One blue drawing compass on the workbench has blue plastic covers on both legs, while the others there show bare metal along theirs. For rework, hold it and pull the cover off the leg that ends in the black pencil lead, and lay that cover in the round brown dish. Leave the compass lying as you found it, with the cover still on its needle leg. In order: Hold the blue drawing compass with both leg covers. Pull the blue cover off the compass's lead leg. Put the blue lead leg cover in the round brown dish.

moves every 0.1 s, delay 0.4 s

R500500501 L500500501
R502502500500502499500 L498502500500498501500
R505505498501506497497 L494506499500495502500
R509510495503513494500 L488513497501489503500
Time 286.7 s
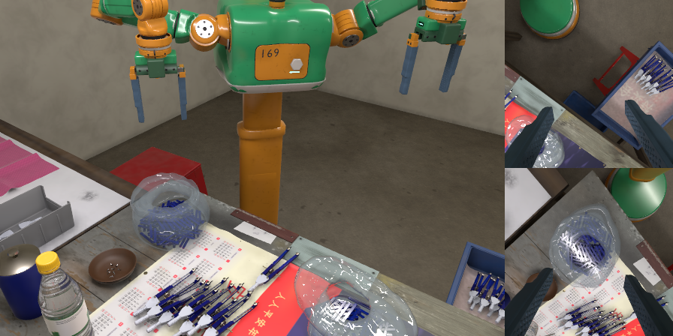C532 R453595454500600501598499518080e420542493 L591576451499600500599501517080e604528499

R514516491504519490500 L482520493501482505496
R518519487504524488500 L477525491501477506500e502510489
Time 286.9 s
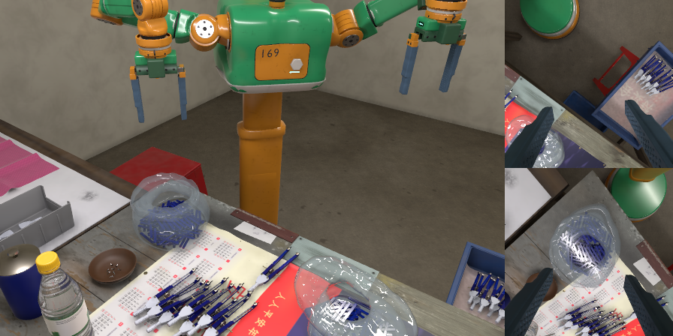C532 R453595454501600501598499518080e420542493 L591576451499600500598501517080e604528499

R520520486504526487495 L474528490501475507500
R521520485504526486500 L473529490501475508500
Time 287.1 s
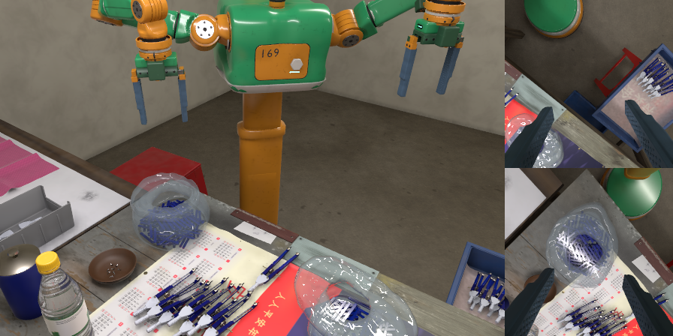C532 R455597454503600502599496512077e420543492 L589578450497600500597502522080e604528498

R521520485504527486500 L473529490501474508497
R520520485504527487500 L473528490501474508500e500512489
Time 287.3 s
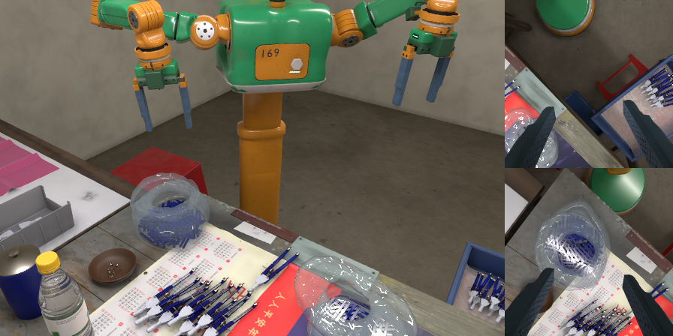C532 R457600452509599504600491500077e420545490 L586581449495600501595505532076e604529497

R520520484504527487496 L473528489501474508500e501515488
R521520484504527486500 L473528488500474509500
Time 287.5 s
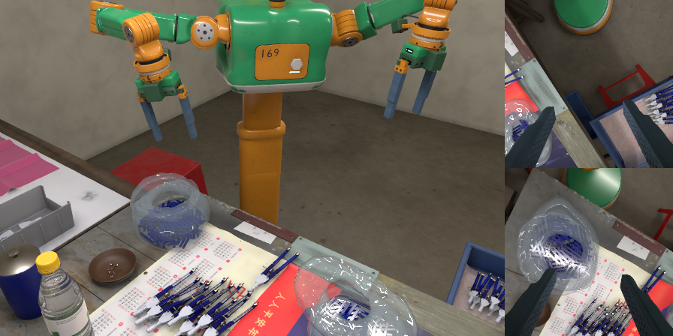C532 R462605448522597505595480477072e420548488 L579589446489599501585509553076e604531494

R521520483504527486500 L474529488500474509497
R520519483504527486500 L474529489501474508500
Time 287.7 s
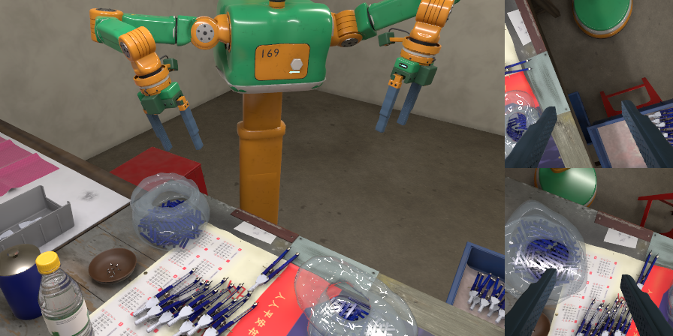C532 R466609445532595504586473458072e420552486 L574595444484599500573512568073e604533492

R519519483504527486495 L474528489501473508500
R518519483504527487500 L474528488500473508500e496514487
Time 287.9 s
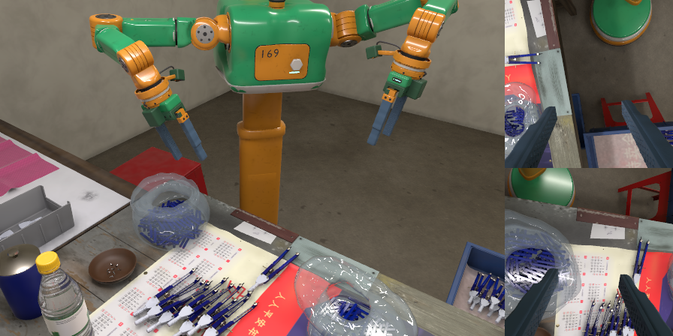C532 R470614442541591500574467441068e420555486 L568601441479598498558514580073e604536489

R518519483504527487500 L475528488500474508497e495517486
R519519482504527487500 L475528488500474508500
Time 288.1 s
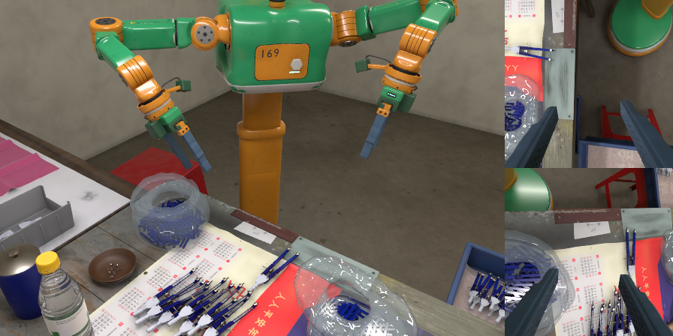C532 R475618438549587495557463427068e419557485 L562607439474597495541516590070e603538486

R518520482505527487496 L475528487500474508497e489515484
R517519482504527487500 L475528487500474508500e489520484
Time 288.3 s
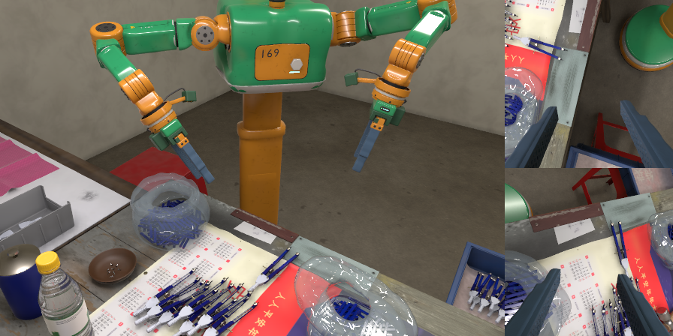C532 R479622435556582488538462416063e420560485 L557613436471595491522516596070e602540483

R517520483504527486494 L475529487501474508496e486521483
R519521482504527486500 L473530486500475508500e482523482
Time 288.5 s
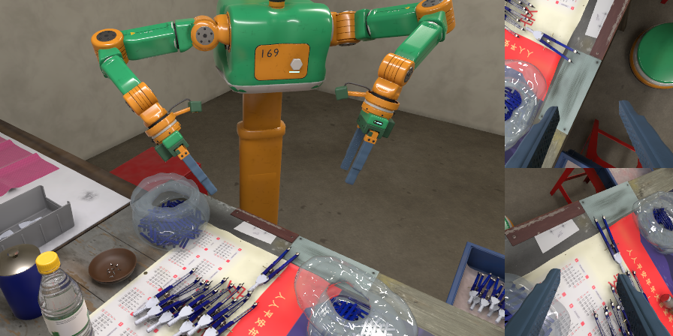C532 R482626431560577480517462409063e420564485 L551619434469594486503516599067e601543480

R519523481505527487492e520544505 L472532486500476508496e480529483
R521526478505527487500 L470534485500477508500e476533485
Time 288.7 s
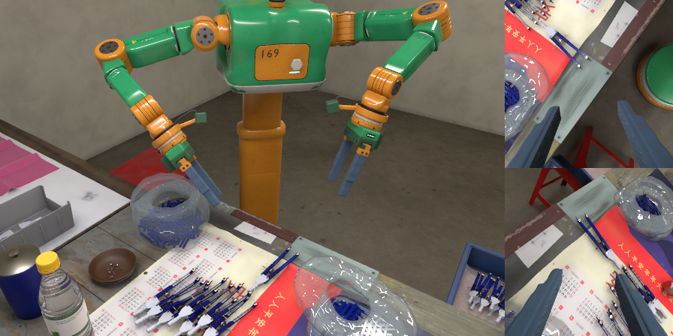C532 R486631427562573471496466406059e421570485 L546625431467592481484514598064e598546477

R522529476504527487493 L471534485500478507496
R524530476504527487500 L471533485500479506500
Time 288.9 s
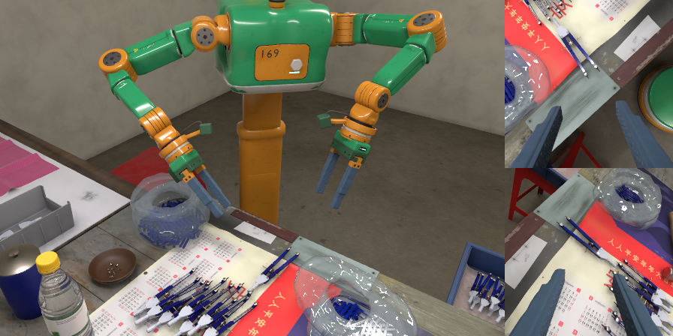C532 R490635423563567461475471408053e422576485 L540632428466591477466511593060e595550473

R523529477504526488497 L473532486499480506500
R519524482504522490500 L478526489499484505500
